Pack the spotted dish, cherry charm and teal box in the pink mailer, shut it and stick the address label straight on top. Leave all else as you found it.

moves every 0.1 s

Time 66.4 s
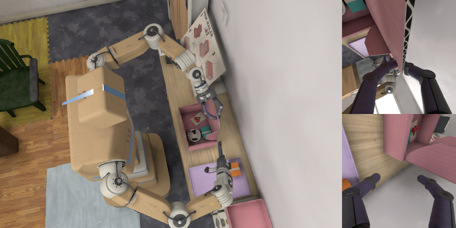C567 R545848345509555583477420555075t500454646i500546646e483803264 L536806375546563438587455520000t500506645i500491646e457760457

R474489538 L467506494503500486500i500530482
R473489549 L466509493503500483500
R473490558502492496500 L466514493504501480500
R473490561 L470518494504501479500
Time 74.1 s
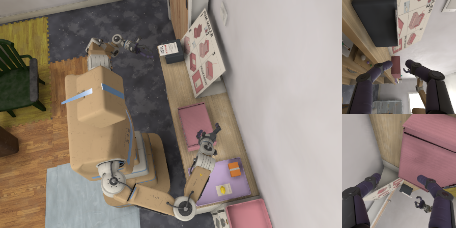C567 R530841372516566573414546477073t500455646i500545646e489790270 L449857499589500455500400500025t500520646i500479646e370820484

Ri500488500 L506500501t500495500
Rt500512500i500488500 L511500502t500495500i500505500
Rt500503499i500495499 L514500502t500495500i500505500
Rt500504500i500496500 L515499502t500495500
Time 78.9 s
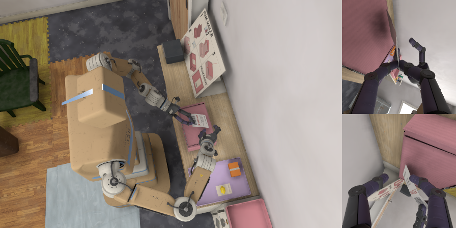C567 R530841372516566573414545478042t500471646i500529647e489790270 L508838379582534454543410510000t500506645i500494645e419837460

L495512498500500501500
R492500508500499500500 L494513498500500503500
R492501515 L493512498499500504500
R491502523500499500500 L493512498499500506500
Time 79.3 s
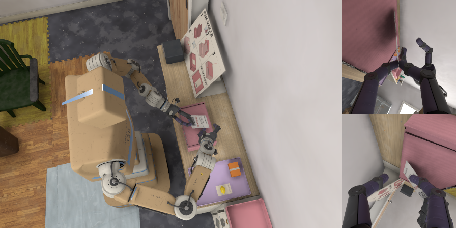C567 R530842374516566573414545478042t500471646i500529647e489790272 L507842379580538454547413511000t500506645i500494645e418837460

R491503527 L493513497499500507500
R492505528500500500500 L494512498499500508500
R492507526 L495512498498500509500
R491512518 L496510498499500508500
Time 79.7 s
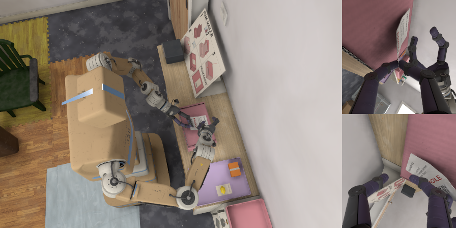C567 R530844385517566573413545479042t500471646i500529647e491791281 L505847379575546453558419514000t500506645i500494645e420835461

R491515509 L497508498499500506500
R491515503 L497505498500500504500
R491512503
R490509503
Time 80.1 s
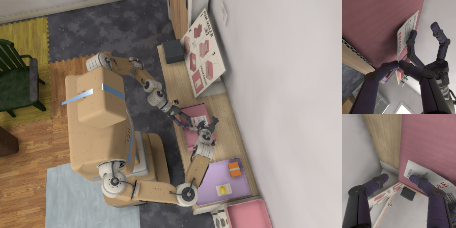C567 R530850387517566573413545480041t500471646i500528646e490795283 L505849379572550453563424515000t500506645i500494645e422834461

R490506503
L498502498500500499500
Ri500504501
Ri500506502
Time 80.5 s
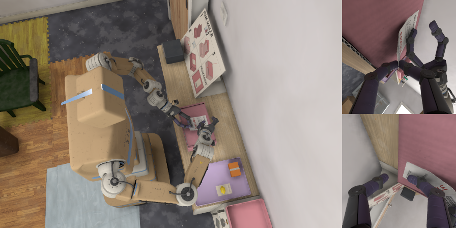C567 R530851387517566573413545480037t500471646i500525645e490795284 L504849379572550453563424515000t500506645i500494645e422834461

Ri500507502
Ri500508503 Lt500493497i500511495
Ri500509503 Lt500498499i500504498
Ri500510503 Lt500501500i500499500
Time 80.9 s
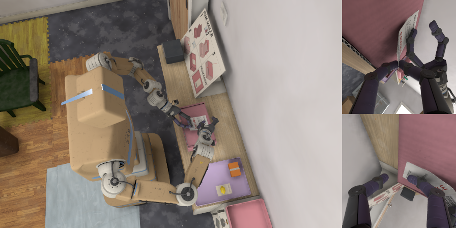C567 R530851387517566573413545479037t500471646i500525645e490795284 L504849379572550453563424515000t500506646i500494646e422834461

Ri500511503 Lt500503500i500497500
Lt500505500i500495500
Ri500512503 Lt500509500i500491500
Ri500513503 Lt500507500i500490501
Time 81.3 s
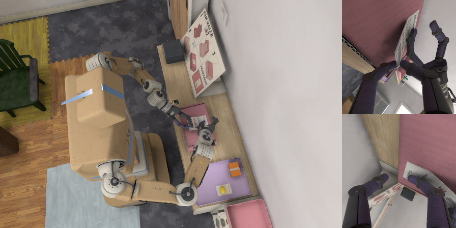C567 R530850387517566573413545479038t500471646i500525646e490795284 L504849379572550453563424515005t500511646i500490645e422834461

R490504502 Li500491501
Ri500514503 Li500493501
Ri500514503 Li500495501
Ri500515503 Li500496501
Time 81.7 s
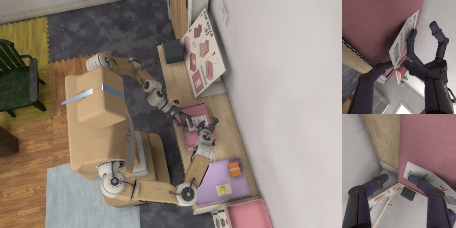C567 R530850387517566573413545480039t500471646i500526646e490795284 L505849379572550453563423515017t500515646i500482646e422834461

Ri500515503 L496502498
Ri500516503 L495502498i500498501
L494502498i500499501
Ri500516502 L493501497i500500501
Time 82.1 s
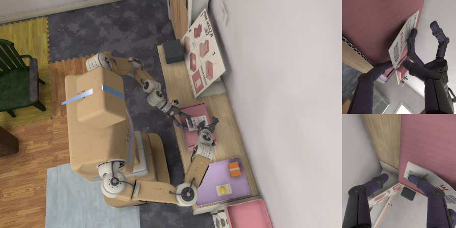C567 R530850387517566573413545480039t500471646i500527646e490795284 L504849379573550453563423515018t500515646i500481647e421834461

Ri500517502 L493501497
L493501497i500501499
Ri500517502 L495503499i500503499
Ri500518502 L495503498
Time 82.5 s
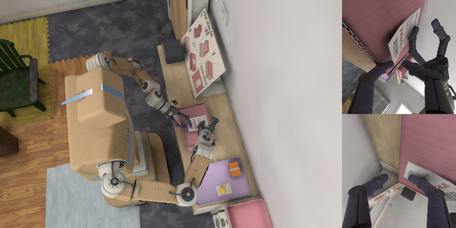C567 R530850387517566573413545480040t500471646i500527646e490795284 L502849379572550452563424515016t500515646i500483647e421835461

L494502498
Ri500519502 L494502498
L493503497i500501500
Ri500519502 L492503497
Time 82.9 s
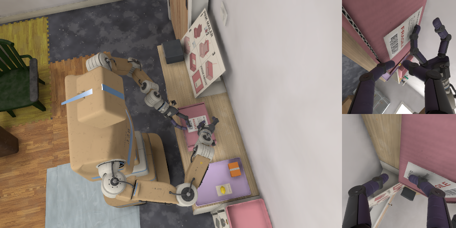C567 R530850387517566573413545480040t500471646i500527646e490795284 L500849378572550452563424515015t500515646i500484647e419835461

Ri500520502
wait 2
Ri500520502
Ri500521502
L499503500
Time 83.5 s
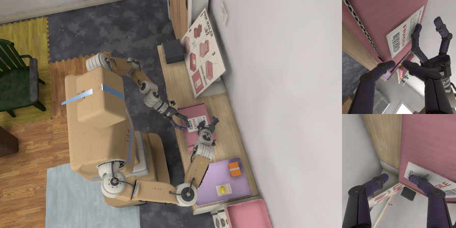C567 R530850387518566573413545480040t500471646i500528646e490795284 L500849378572550452563424515014t500515646i500485647e419836461

hold
Ri500521502
Ri500522502
hold
L497502499t500504501i500496500
L494499504t500516501i500484500
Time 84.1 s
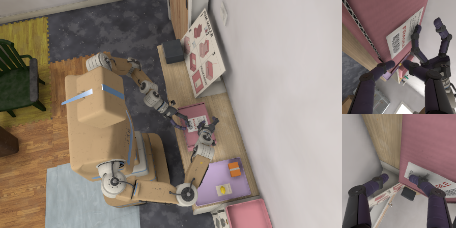C567 R530850387518566573413545480041t500471646i500528646e490795284 L500849379572550452563424515017t500517646i500483647e419836461

Ri500522502 L491496510t500518500i500483500
R488500502i500523502 L488493520500501499500i500486500
R487494502 L488491531500503499500
R483490500 L490491539500506500500
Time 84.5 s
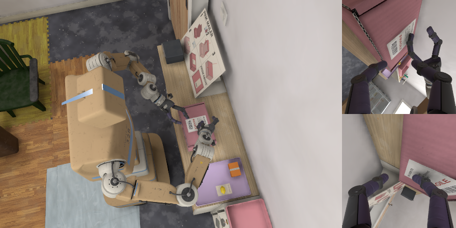C567 R530848387517566573413545480052t500471646i500539648e491794283 L495845389571549451562423513049t500534646i500468647e416831470

R477490498499499500500i500515500 L494493544500508500500
R473496496i500506500 L496494545500509500500
R472503496500499500500i500491499 L497494547501510500500
R478511498i500483499 L497494546501510500500
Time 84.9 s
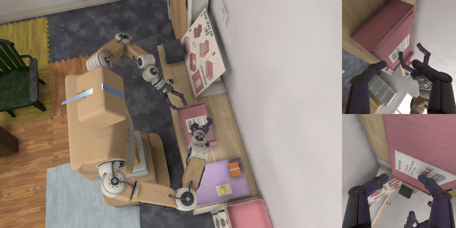C567 R521848384518567572413545480057t500471646i500545648e490795279 L493842408564550442564423505050t500534646i500467647e408815488

R488514499i500482498 L498493547500509500500
R495511500500500500500i500487498 L498494539500507500500
Ri500493499 L498496529500506500500
R499500499i500497500 L498499517
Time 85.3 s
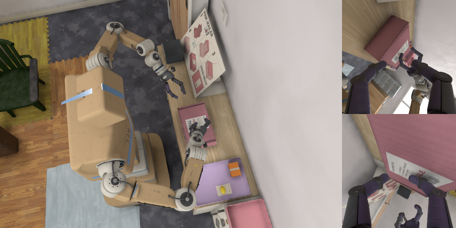C567 R520851385517566573413545480039t500471646i500527645e489797279 L492839422558550436564423498050t500534646i500467647e399803496

R498493498i500499501e505492513
R490488497i500501501
R480487495i500502501
R476495495 L498501500
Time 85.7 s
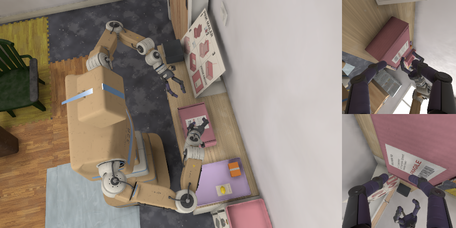C567 R516846383518566573413546480040t500471646i500528647e489794277 L492839423558550435564424498050t500534646i500467647e399802497

R475505495
R482513497i500501500
R491516498
R497511499 L498501500
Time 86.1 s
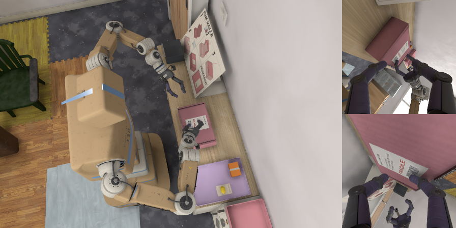C567 R510851383518566573413545480041t500471646i500528646e488798275 L492839423558550435564424498050t500534646i500467647e399802497

hold
R498498498
R499491498
R501480494i500502500
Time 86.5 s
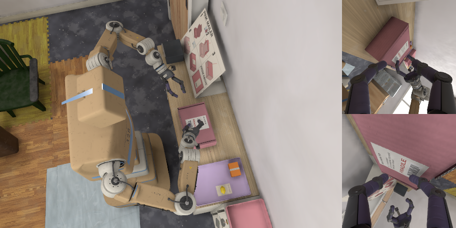C567 R511848382518566573413545480041t500471646i500528647e488797275 L492839423558550435564424498050t500534646i500467647e399802497

R503471489i500501500
R506464483
R509462478
R509469479
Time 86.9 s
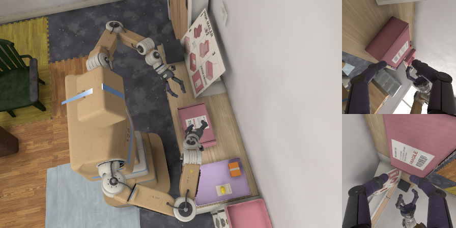C567 R515833375518566573413546480042t500471646i500529647e489788269 L492839423558550435564423498050t500534646i500467647e399802497

R506476484
R503486491
hold
hold
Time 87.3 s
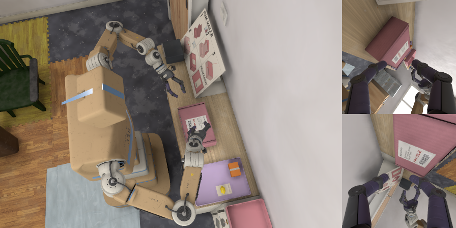C567 R517829372518566573413545480042t500471646i500529647e488784266 L492839423558550435564424498050t500534646i500467647e399802497

R497500500
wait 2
R497501499
R498501498
hold
R498500498
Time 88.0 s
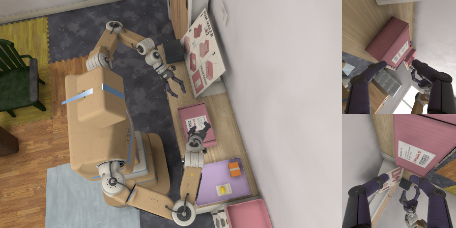C567 R517829372518566573413545480042t500471646i500529647e488784266 L492839423558550435564424498050t500534646i500467647e399802497

hold
hold
hold
hold
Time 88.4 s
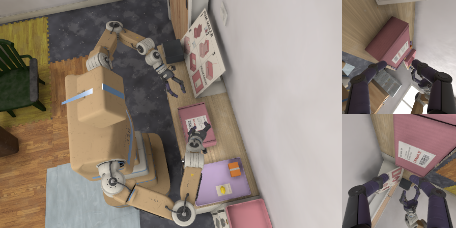C567 R518829371518566573413545480042t500471646i500529647e488784266 L492839423558550435564424498050t500534646i500467647e399802497

hold
hold
hold
hold
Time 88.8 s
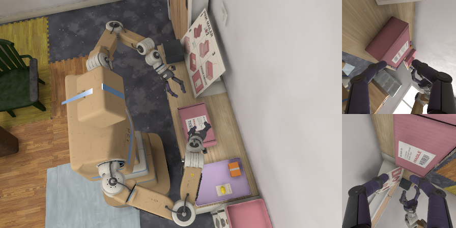C567 R518829371518566573413545480042t500471646i500529647e488784266 L492839423558550435564424498050t500534646i500467647e399802497

done
